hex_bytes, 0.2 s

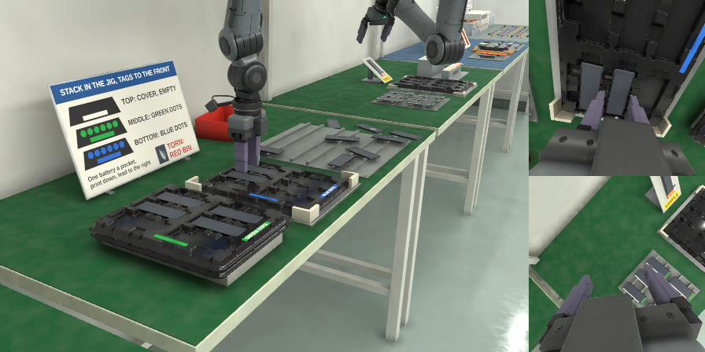R 408 254 2142, -16 88 45, 93 -2 37, 94. L -37 437 1232, 0 100 0, -48 0 -87, 44. Base. Camera 481, 0 36 93, 100 -1 0

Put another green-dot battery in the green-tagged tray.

80080080080080080000086D7407AE80280965F789800800800
